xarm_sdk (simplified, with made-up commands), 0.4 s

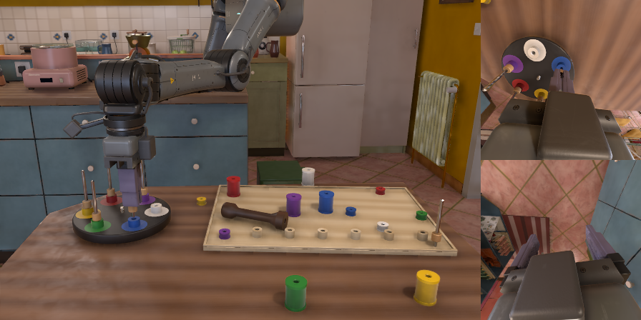R 497 -261 838, 0 0 -100, 0 -100 0, 94. L 471 688 936, 0 0 -100, 37 93 0, 5. Base. Camera 484 1438 1247, -26 -91 -31, -96 28 -1
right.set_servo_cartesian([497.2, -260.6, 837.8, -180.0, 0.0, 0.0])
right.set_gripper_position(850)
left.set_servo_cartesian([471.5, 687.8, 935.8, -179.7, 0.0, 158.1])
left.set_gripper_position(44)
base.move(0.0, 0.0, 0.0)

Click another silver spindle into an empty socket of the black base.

right.set_servo_cartesian([497.2, -260.7, 837.8, -180.0, 0.0, 0.0])
left.set_servo_cartesian([470.1, 687.2, 916.4, -179.8, 0.0, 158.1])
left.set_gripper_position(0)
